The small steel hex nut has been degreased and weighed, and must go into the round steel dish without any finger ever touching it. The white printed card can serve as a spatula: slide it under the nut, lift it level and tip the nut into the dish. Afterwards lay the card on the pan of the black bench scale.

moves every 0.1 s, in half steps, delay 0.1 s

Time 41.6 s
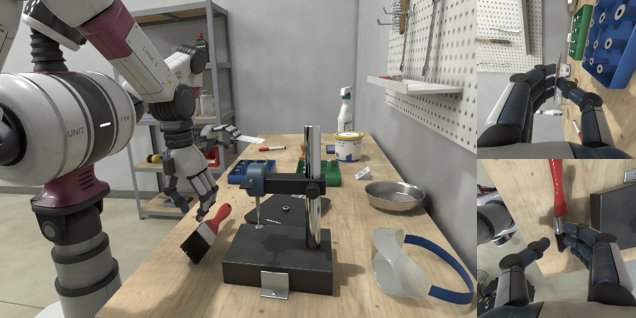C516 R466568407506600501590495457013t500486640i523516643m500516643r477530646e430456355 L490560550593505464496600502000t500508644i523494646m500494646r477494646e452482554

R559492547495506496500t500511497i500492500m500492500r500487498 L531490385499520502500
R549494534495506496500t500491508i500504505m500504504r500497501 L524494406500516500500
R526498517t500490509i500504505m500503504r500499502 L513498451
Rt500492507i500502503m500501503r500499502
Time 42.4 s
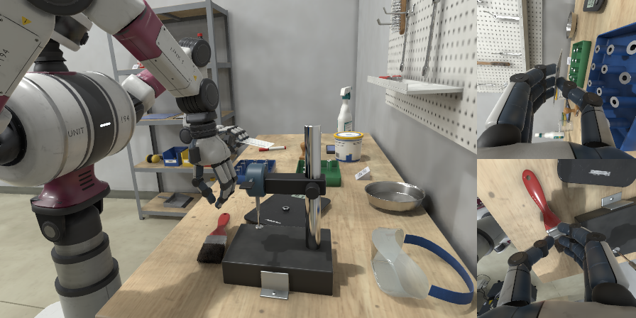C516 R477566416508600497588492453004t500488645i523510647m500510647r477519646e436459367 L495558529588505453495600502000t500508644i523494646m500494646r477494646e457477547

Rt500500501i500501500m500501500r500495500
R495508496500496500500t500487500i500513500m500513500r500505500
R492518493501490503500t500478500i500519500m500519500r500515500
R490524492500486504500t500475500i500524500m500524500r500523500
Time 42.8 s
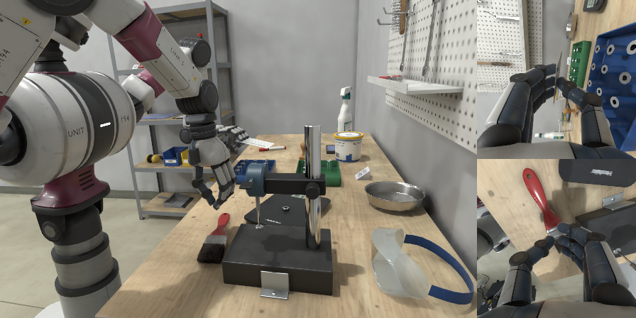C516 R477568415507600497590492456018t500482645i523517647m500517647r477520647e437460366 L495558529588505453495600502000t500508644i523494646m500494646r477494646e457477547

R488524491500486504500t500472500i500526500m500526500r500524500
R487524490501486503500i500520500m500520500
R488524491501486503500
R488524491500486504500
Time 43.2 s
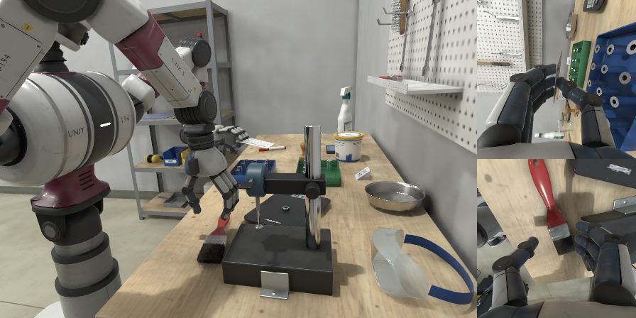C516 R474573414505600499593495465065t500458646i523540647m500541647r477541647e438462365 L495558529588505453495600502000t500508644i523494646m500494646r477494646e457477547

R488526491500486504500
R488524491501486503500
R488524491501486503500e510518485
R488524491500486504500
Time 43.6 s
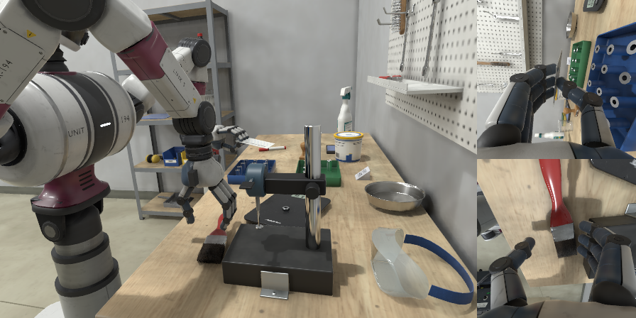C516 R472578412503600499597497475071t500454645i523543647m500544647r477543647e440465363 L495558529588505453495600502000t500508644i523494646m500494646r477494646e457477547

R488524491500486504500 Lt500479488m500515493
R491524494501490503500
R494526498
R496524500
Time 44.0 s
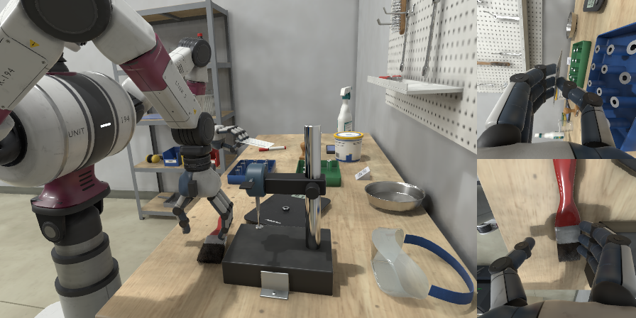C516 R470584410500600500599500483072t500454645i523543647m500544647r477543647e443469361 L495558529588505453495600502000t500508644i523494646m500494646r477494646e457477547

R495522502
R493516501
R487512501
R478512500
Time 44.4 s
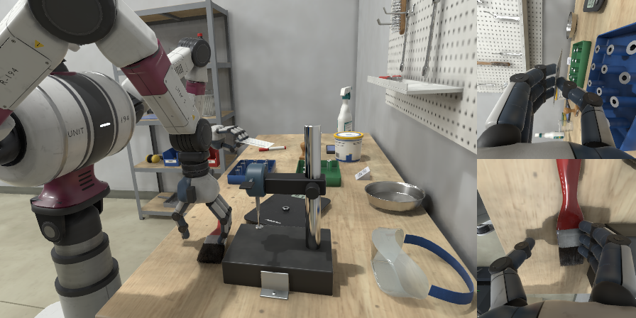C516 R468586411502600500599498483075t500454645i523543647m500547646r477546646e443468364 L495558529588505453495600502000t500508644i523494646m500494646r477494646e457477547

R470510501
R463510500m500494501r500495501
R463510500m500493500r500494501e501502496
R472510500m500492500r500493501e505508493
